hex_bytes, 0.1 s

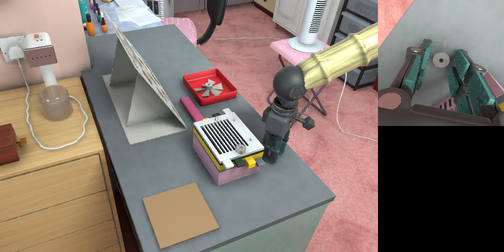R 260 677 683, -1 100 0, -61 -1 -79, 36. Base. Camera 705, 1 65 76, 100 -2 0

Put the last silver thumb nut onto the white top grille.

7FD7F9818800800800AD9800800800
